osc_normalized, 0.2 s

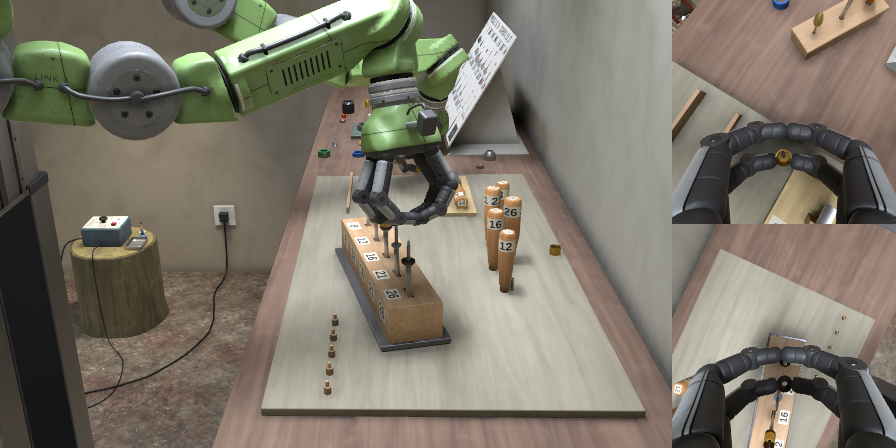R 498 -95 166, 13 -27 -95, -89 -45 0, 0, tips 18 -9 130, 18 4 130, -18 15 131, -18 -14 130. L 517 549 37, -20 35 -91, 86 50 0, 0, tips 18 8 130, 18 -5 130, -18 -14 131, -18 14 130. Base. Camera 472 -992 535, -7 92 -38, 100 6 -3

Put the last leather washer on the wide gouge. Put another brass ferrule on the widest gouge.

[0.033, -0.005, -0.033, -0.018, -0.002, 0.071, 1.00, 0.000, 0.000, 0.000, 0.000, 0.000, 0.000, 0.000, 0.000, 0.000, 0.000, 0.000, 0.000, 0.002, 0.000, -0.001, 0.000, 0.000, 0.000, 1.00, 0.000, 0.000, 0.000, 0.000, 0.000, 0.000, 0.000, 0.000, 0.000, 0.000, 0.000, 0.000, 0.000, 0.000, 0.000]
